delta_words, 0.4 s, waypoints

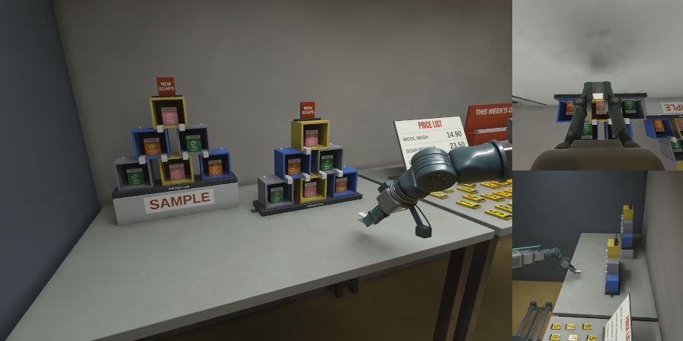R 316 333 622, -22 79 57, -93 0 -36, 17. Base. Camera 400, -1 27 96, 100 4 0

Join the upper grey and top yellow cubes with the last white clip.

R left 35 up 101 away 125 tipaway 0 close 7 B500500500
